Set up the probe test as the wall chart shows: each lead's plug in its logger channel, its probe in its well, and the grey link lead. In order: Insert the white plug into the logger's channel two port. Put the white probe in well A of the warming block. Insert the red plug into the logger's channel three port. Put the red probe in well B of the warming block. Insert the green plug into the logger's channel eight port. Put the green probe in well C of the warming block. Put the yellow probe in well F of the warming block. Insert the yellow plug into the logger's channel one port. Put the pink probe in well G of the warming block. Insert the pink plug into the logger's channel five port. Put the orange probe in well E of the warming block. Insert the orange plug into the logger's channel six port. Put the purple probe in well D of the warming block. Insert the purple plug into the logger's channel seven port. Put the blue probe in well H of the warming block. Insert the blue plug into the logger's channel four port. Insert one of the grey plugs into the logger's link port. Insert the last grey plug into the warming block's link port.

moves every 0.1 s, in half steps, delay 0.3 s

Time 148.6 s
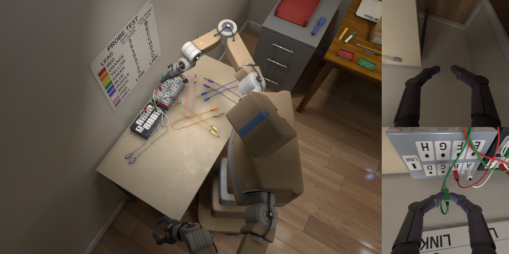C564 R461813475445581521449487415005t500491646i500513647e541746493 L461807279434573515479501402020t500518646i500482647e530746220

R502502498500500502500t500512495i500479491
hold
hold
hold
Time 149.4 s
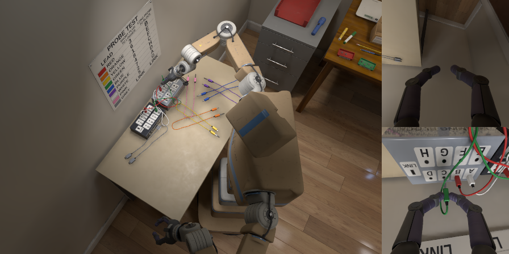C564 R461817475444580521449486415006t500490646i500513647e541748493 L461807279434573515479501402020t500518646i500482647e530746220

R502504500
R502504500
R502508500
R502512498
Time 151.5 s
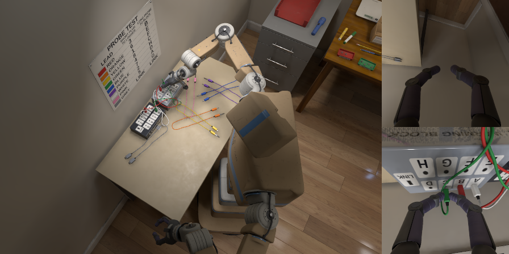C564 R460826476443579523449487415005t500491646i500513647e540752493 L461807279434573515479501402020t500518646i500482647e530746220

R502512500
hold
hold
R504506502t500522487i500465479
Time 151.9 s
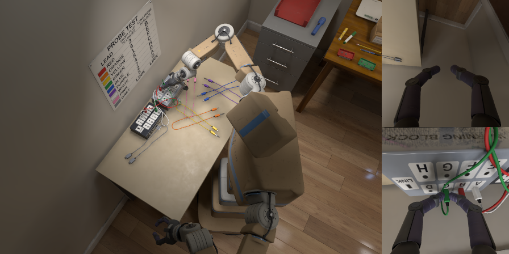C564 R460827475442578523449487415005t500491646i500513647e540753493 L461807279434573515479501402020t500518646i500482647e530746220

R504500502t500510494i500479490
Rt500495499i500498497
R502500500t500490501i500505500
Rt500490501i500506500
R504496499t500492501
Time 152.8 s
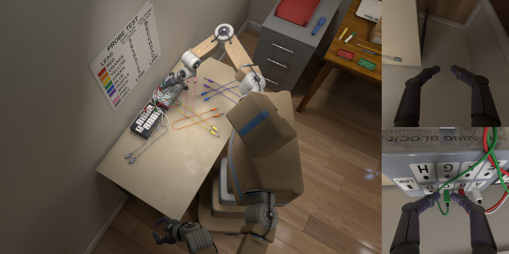C564 R461827475443579523449487415021t500480646i500518647e540753493 L461807279434573515479501402020t500518646i500482647e530746220

R575432467498500498500
R569446462497502494500e499456494
R560466459494500483500t500501500e487446488
R552480456487500472500e484444484
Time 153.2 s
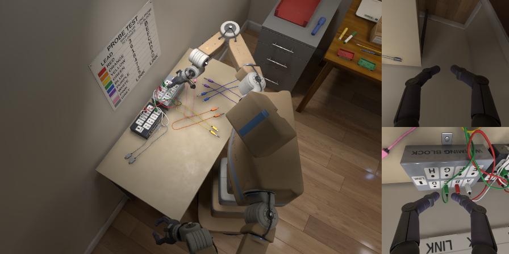C564 R472816471442578522450486415022t500480646i500519646e545751495 L461807279434573515479501402020t500518646i500482647e530746220

R551494448481498461500e484446482
R554500440476498455500e478462481
R559506431471498446500
R562512423465498439500
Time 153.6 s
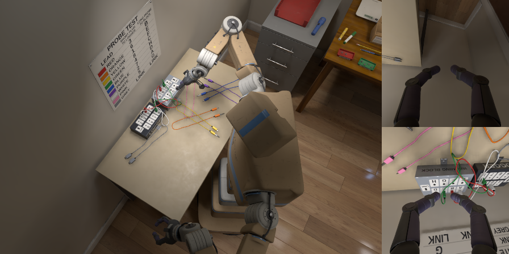C564 R484810461452587516448487416020t500481646i500518646e545742493 L461807279434573515479501402020t500518646i500482647e530746220

R563518417462498435500
R561524415460500432500
R561532413458500430500
R559538417460500430500
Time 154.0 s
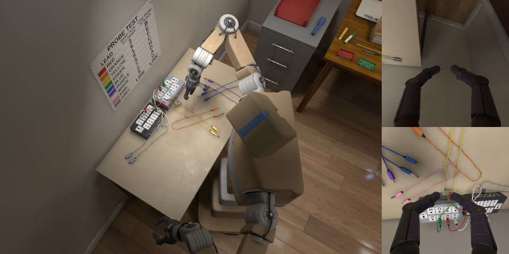C564 R497813446489599495444490418020t500481646i500518646e540736490 L461807279434573515479501402020t500518646i500482647e530746220

R559544419460500432500
R554550420460502434500e430564461
R547554431465502443500e437570458
R537552446473502458500e450564463
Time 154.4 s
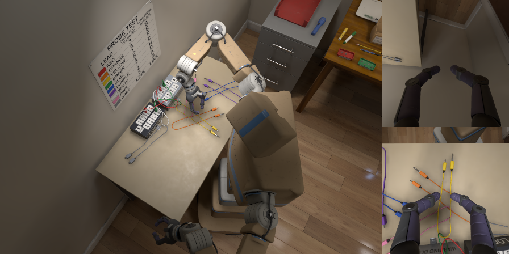C564 R510820428536588469441496420020t500481646i500518646e527739484 L461807279434573515479501402020t500518646i500482647e530746220

R524540467485502478500e473548476
R514526484
R507514493
hold
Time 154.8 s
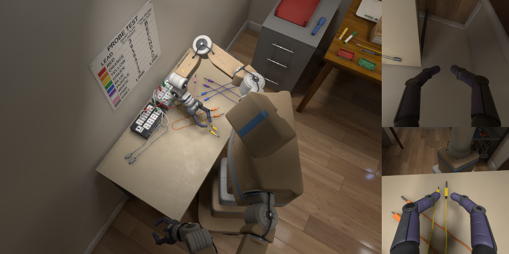C564 R519831414563561452439501421020t500481646i500518646e515752476 L461807279434573515479501402020t500518646i500482647e530746220

hold
hold
R509510495
R515522490
R520532482
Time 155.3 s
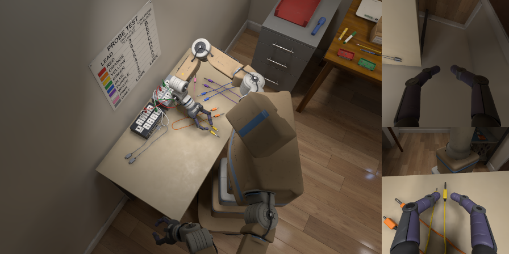C564 R520833413563560451439500421020t500481646i500518646e513756475 L461807279434573515479501402020t500518646i500482647e530746220

R523536479
R518536484
R509530493
R504522499
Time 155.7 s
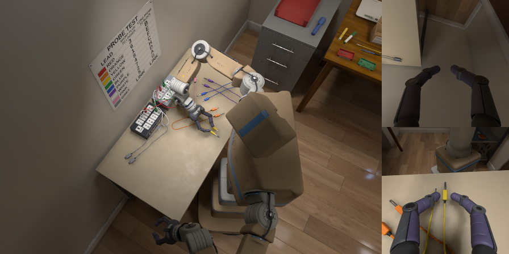C564 R523838411564560451439500421020t500481646i500518646e513759475 L461807279434573515479501402020t500518646i500482647e530746220

R502514500
hold
R502502502
hold
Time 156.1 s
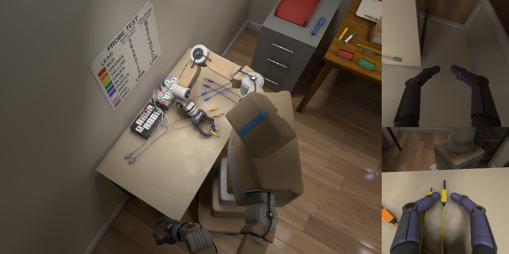C564 R525845408564560451439500421020t500482646i500518646e512764473 L461807279434573515479501402020t500518646i500482647e530746220

hold
Rt500505500i500495500
hold
Rt500505500i500495500
Rt500506499i500495500
Rt500507499i500495500
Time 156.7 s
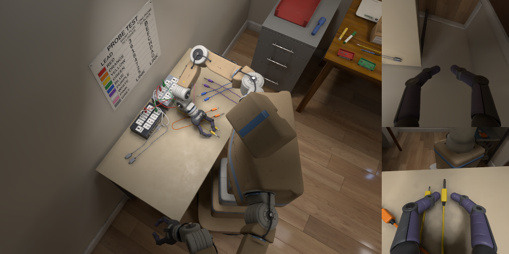C564 R525845409564559451439501421019t500482646i500518647e512764473 L461807279434573515479501402020t500518646i500482647e530746220

Ri500495500
Rt500505498i500494498
Rt500515493i500480490
Rt500524487i500469480
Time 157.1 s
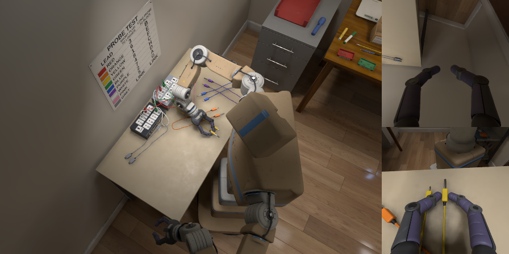C564 R525845409564559451439501421010t500485647i500512647e512764473 L461807279434573515479501402020t500518646i500482647e530746220

Rt500526486i500466478
hold
hold
R502482502500500500500
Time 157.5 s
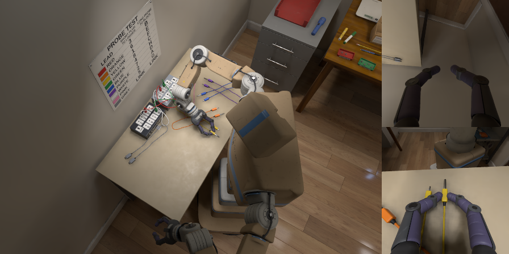C564 R525845409564559451439501421006t500487646i500509646e512764473 L461807279434573515479501402020t500518646i500482647e530746220

R497460506
R483432520505500507500t500522489i500470482
R465416534514498516500t500516492i500477488e514426514
R450412546523496525500t500513495i500483492e511406507
R441420553528496534500t500515493i500479489
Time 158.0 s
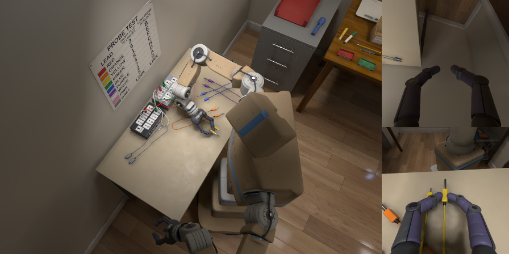C564 R524840410564560451439501421005t500488646i500510646e514760475 L461807279434573515479501402020t500518646i500482647e530746220

R434426558531496538500t500518492i500475487
R430432562535494543500t500521490i500472484
R427438563537494545500t500523488i500469481
R427442563537494545500t500525486i500466478e521422480
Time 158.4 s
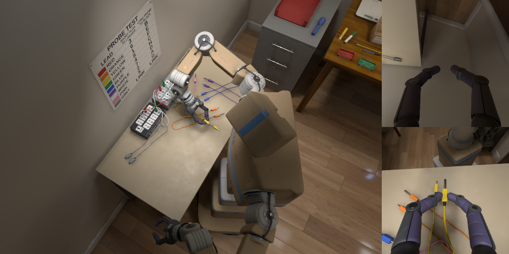C564 R514825418553576462440502420006t500487646i500510646e517745477 L461807279434573515479501402020t500518646i500482647e530746220

R425446567536494549500e525428481
R425450567536494551500t500524487e526446489
R423456569535494555500e523462495
R425464567535494555500
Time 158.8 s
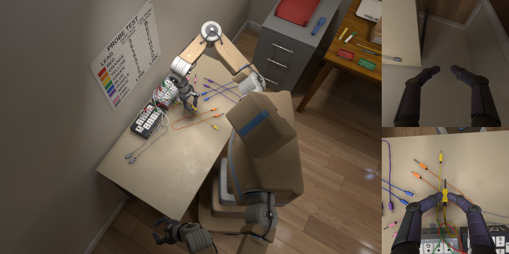C564 R498813432526595485441503419005t500488646i500510646e522730476 L461807279434573515479501402020t500518646i500482647e530746220

R427472567535494557500
R433484564533494555500
R443498553530494552500
R454514543524494545500
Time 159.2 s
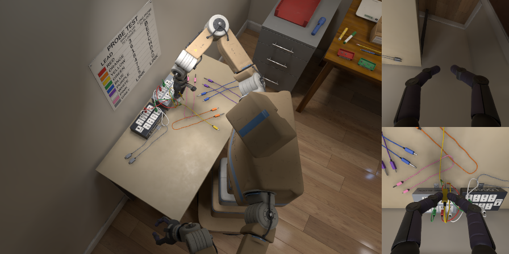C564 R481804447489599509444501417005t500488646i500510646e527721475 L461807279434573515479501402020t500518646i500482647e530746220

R472536527517496528500
R486554514508498515500
R495556505
R502544502
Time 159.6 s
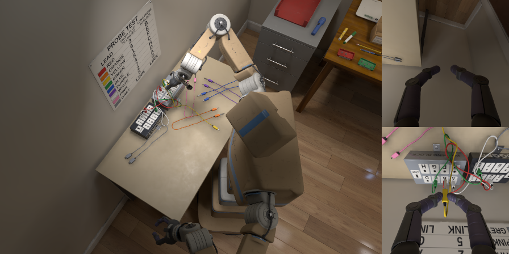C564 R468804459455585527447500415005t500488646i500510646e529724478 L461807279434573515479501402020t500518646i500482647e530746220

R504530501t500522488i500469481
R504518501t500516493i500477488
R502508500t500511496i500484493
R502502500
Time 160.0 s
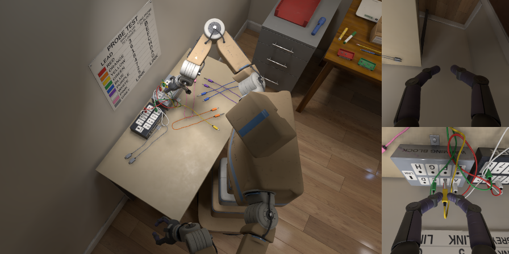C564 R466814461450581530448499415005t500488646i500510646e525731479 L461807279434573515479501402020t500518646i500482647e530746220

hold
hold
hold
hold
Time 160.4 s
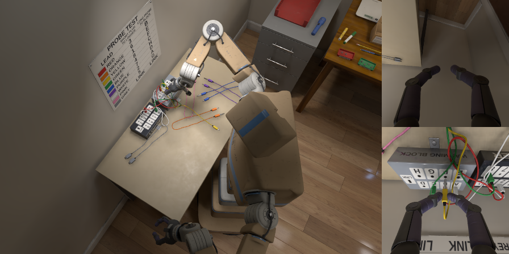C564 R466817461449581530448499415006t500487646i500510646e524733479 L461807279434573515479501402020t500518646i500482647e530746220

R500500500504500502500
R500504500505498505500
R500506500
R502504500
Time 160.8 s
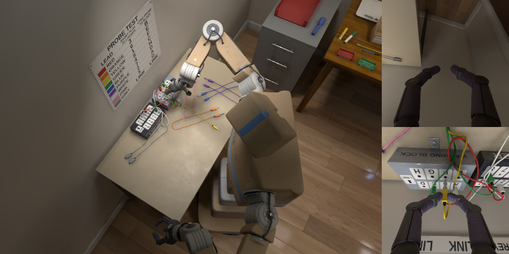C564 R466817461449581530448499415006t500487646i500510646e524733479 L461807279434573515479501402020t500518646i500482647e530746220

R502504500
R502506500
R502510500
R502512500
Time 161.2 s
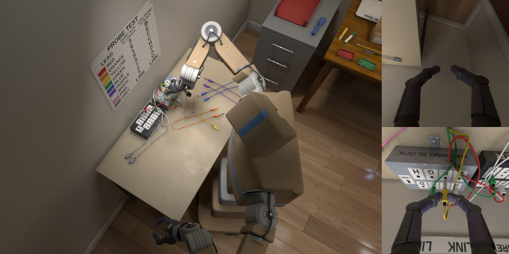C564 R465819461448579532449500414006t500487646i500510646e522733478 L461807279434573515479501402020t500518646i500482647e530746220

R502510500
hold
hold
hold
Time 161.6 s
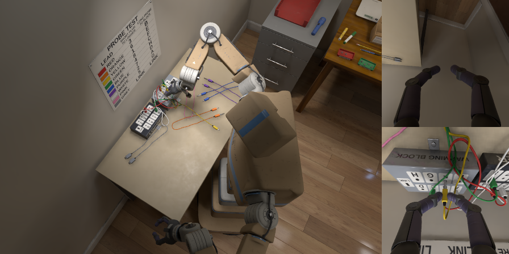C564 R465821461448579532449500414006t500487646i500510646e521735478 L461807279434573515479501402020t500518646i500482647e530746220

hold
R502500500
R502504500
R502508500
R502510500t500513494i500482491
R504510501t500516492i500479489
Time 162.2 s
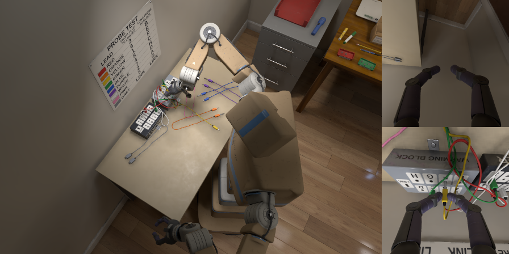C564 R465822461448579532449500414006t500487646i500510646e521736478 L461807279434573515479501402020t500518646i500482647e530746220

R502510500i500478489
R502510500t500512495i500482492e494516499
R504512501t500515493i500479489e494524501
R504514501t500518492i500475487e494522501
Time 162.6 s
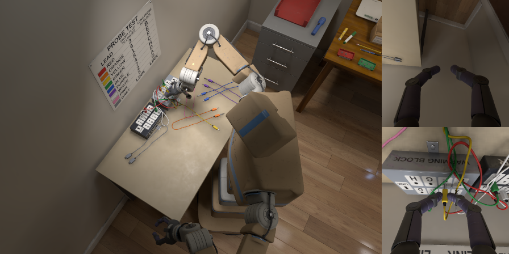C564 R465824461448579532449500414006t500487646i500510646e521737478 L461807279434573515479501402020t500518646i500482647e530746220

R502518500t500520490i500472484
R502520500t500523488i500470482
R504522501t500525486i500467479
R504516501
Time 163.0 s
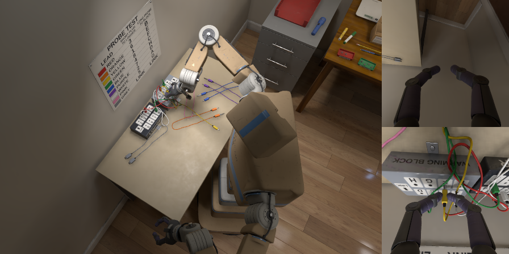C564 R465825461447579532449501414006t500487646i500510646e520739478 L461807279434573515479501402020t500518646i500482647e530746220

R504512501
R504512499
hold
hold
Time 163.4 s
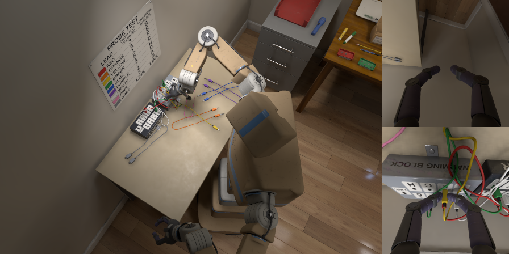C564 R465828461447579532449501414005t500488645i500510645e520741479 L461807279434573515479501402020t500518646i500482647e530746220

R504506501t500523488i500469481
R504500502t500514493i500481490
Rt500501499i500499499
R506498501500500500500t500494501i500508501
R515488496t500494501i500509501
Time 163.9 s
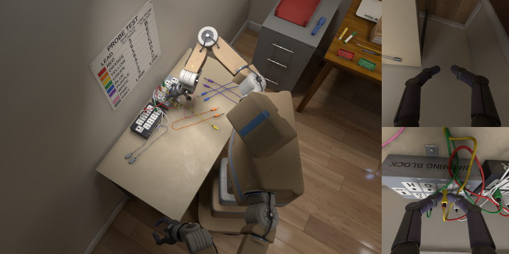C564 R465828461447579532449501414005t500488645i500509645e520741479 L461807279434573515479501402020t500518646i500482647e530746220

R526474487t500494501i500508501
R541454475t500498500i500503500
R555436465e493426461
R558426459500500500500i500499500e498384433
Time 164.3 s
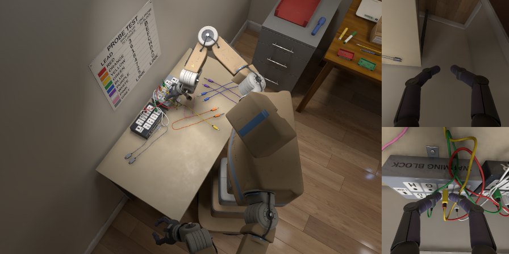C564 R466827461447579532449501414016t500483646i500516646e520741479 L461807279434573515479501402020t500518646i500482647e530746220

R546438470e512362409
R526464487e515404431
Re508460469
hold
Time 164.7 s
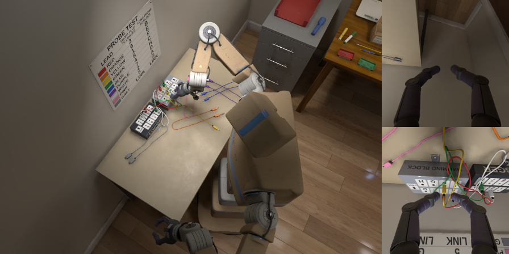C564 R476815454446579531450499414021t500481646i500519646e520726471 L461807279434573515479501402020t500518646i500482647e530746220

hold
hold
hold
B500499497
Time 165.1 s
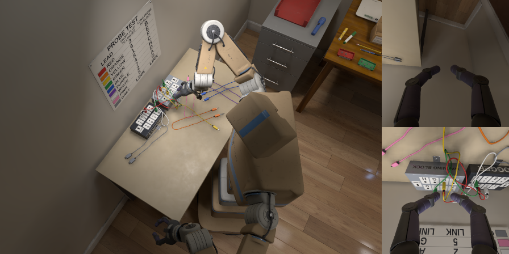C564 R479811452447579531449500414021t500481646i500518646e521714462 L461807279434573515479501402020t500518646i500482647e530746220

B500497490
B499494479
B499490467
B498487455
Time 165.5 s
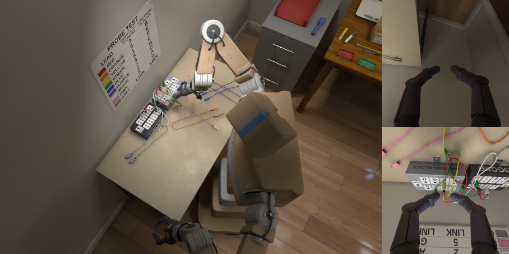C564 R479811452447579532449500414020t500481646i500518646e522713463 L461807279434573515479501402020t500518646i500482647e529746221

B498484446
B497482437
B497480431
B497478425
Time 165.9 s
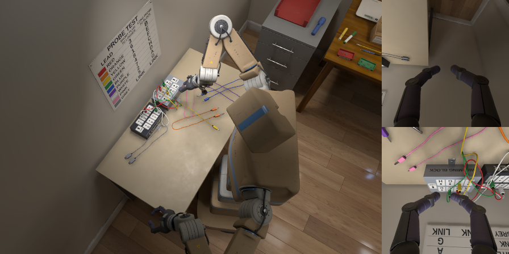C564 R489811464451579536441500419020t500481646i500518646e533714471 L455807293435573521470501405020t500518646i500482647e518746229

B496477421
B496476418
B496477420
B496478422
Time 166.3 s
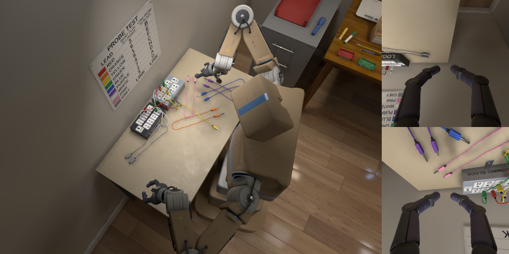C564 R518811489460579546425500434020t500481646i500518646e566713487 L446807330442573535449501414020t500518646i500482647e490746257

B497478424
B497480431
B497482439
B498484448
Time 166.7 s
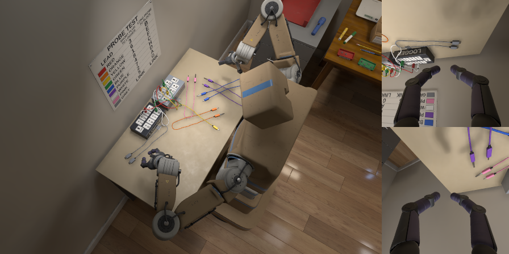C564 R549811506470579554413500451020t500481646i500518646e591713493 L446807365450573546433501426020t500518646i500482647e476746280

B499487457
B499491467
B499494479
hold
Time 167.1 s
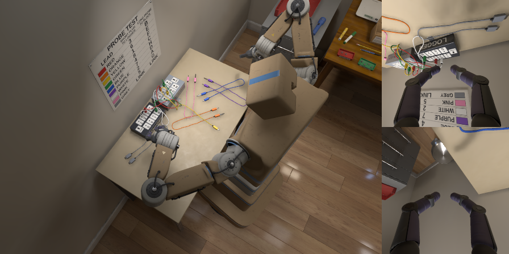C564 R579811515480579558405500468020t500481646i500518646e618713495 L452807395459573554420501439020t500518646i500482647e466746306

hold
hold
hold
hold
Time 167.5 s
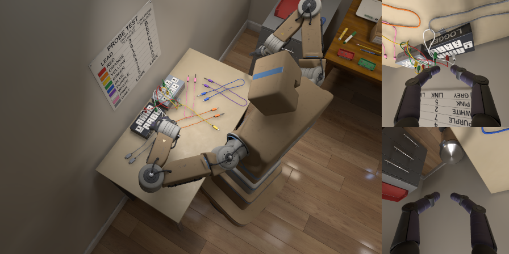C564 R590811517484579559403500474020t500481646i500518646e627713494 L456807406463573557417501445020t500518646i500482647e463746316

hold
R497482496498494500500 L518500502499500496500t500502500i500498500
R497480496 L532504504497498494500
R501490496498498500500 L526502503
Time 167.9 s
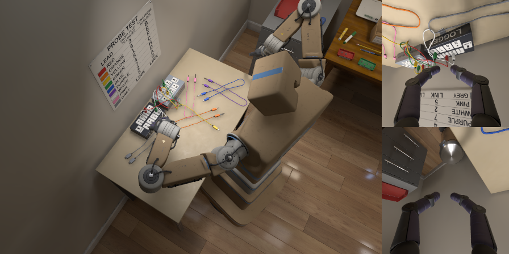C564 R590811517484579559403500474020t500481646i500518646e627713494 L455807406463573557417501445020t500518646i500482647e463746316

L510500501498500498500
hold
hold
hold
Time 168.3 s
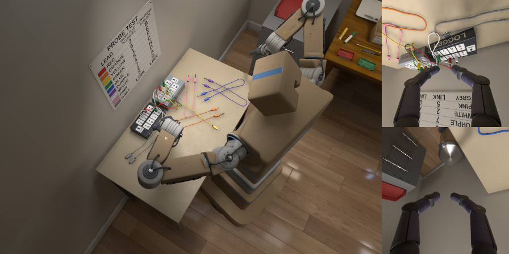C564 R589809516483580558404500472020t500481646i500518646e630712494 L460808406465575556417503444024t500520646i500480647e462744320

hold
R504498501 L504496501
L504496502
hold
L502498500
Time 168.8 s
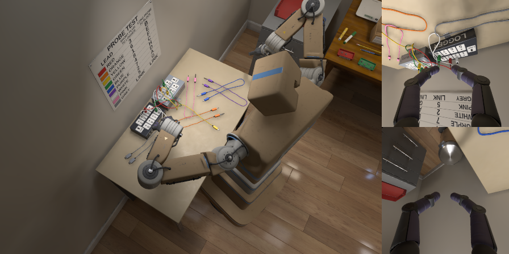C564 R589809516483580558404500472020t500481646i500518646e630712493 L459808406466576556417503444024t500520646i500480647e462744320

hold
hold
L518500502499498496500
L536504505496496487500
L557508511488490468500
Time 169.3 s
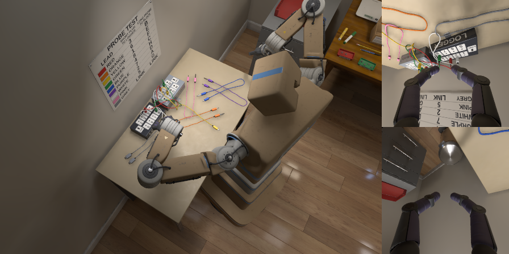C564 R589809516483580558404500472020t500481646i500518646e631712494 L460808407466576556417503444024t500520646i500480647e462744320

L575512516480484449500
L587516517474480438500
L594520518468476431500e500482577
L600524519463472429500e502492583
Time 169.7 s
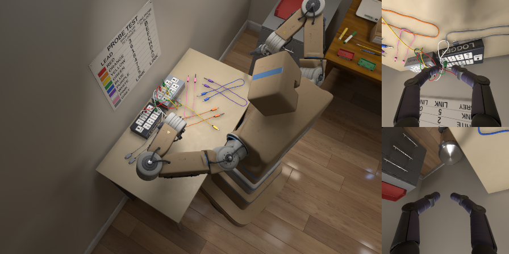C564 R589809516483580558404500472020t500481646i500518646e630712494 L468810408476584549421513440024t500520646i500480647e461741327

L600526521460472432500
L600530521456472434500
L598534521454472434500
L600540521450472435500
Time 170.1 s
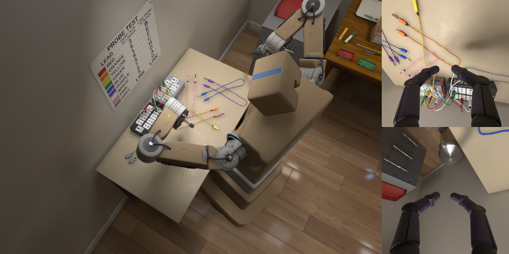C564 R589809516483580558404500472020t500481646i500518646e630712494 L489816412512596526445528421024t500520646i500480647e461737342

L596542518451474441500
L583546515456478452500
L563544510466486463500
L540536505482492480500
